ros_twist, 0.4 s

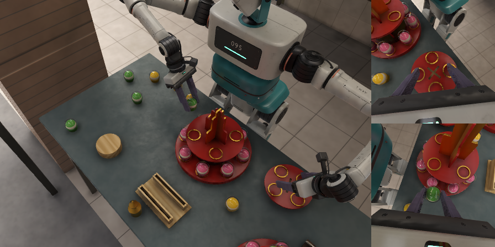R 321 -56 908, -2 42 -91, 100 6 0, 48. L 311 417 865, -25 -47 -85, -88 47 0, 90. Base. Camera 914 458 1832, -44 -40 -80, -68 73 0

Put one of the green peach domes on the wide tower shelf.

right_twist: {linear: {x: -0.033, y: 0.235, z: 0.066}, angular: {x: 0.00, y: 0.01, z: -0.26}}
right_gripper: {position: 0.045}
left_twist: {linear: {x: 0.000, y: 0.000, z: 0.000}, angular: {x: 0.00, y: 0.00, z: 0.00}}
left_gripper: {position: 0.090}
cmd_vel: {linear: {x: 0.000, y: 0.000}, angular: {z: 0.000}}
